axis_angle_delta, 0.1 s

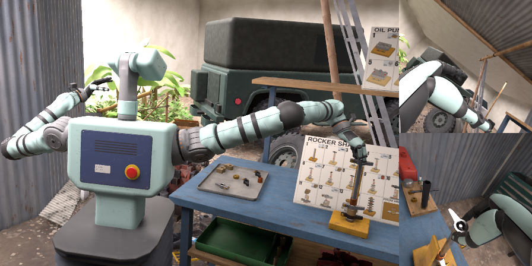R 205 -797 264, 8 -36 -93, -95 -30 3, 11, tips 13 23 105, 13 55 106, 6 37 53. L 482 253 430, 22 -97 15, -89 -26 -37, 81, tips 13 10 103, 18 -89 104, 3 -89 105. Base. Camera -983 -384 633, 96 13 -26, 15 -99 5

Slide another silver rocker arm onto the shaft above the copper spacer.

right position: 0.0 0.0 -2.2; rotation: 0.75 -0.57 -0.33 0.1; gripper: 0.0; thumb: 0.1 1.3 -0.4; index: 0.2 -1.5 -0.4; middle: 0.0 0.0 0.0
left position: 0.0 0.0 0.0; rotation: -0.97 0.24 0.07 0.1
base: 0.0 0.0 0.0
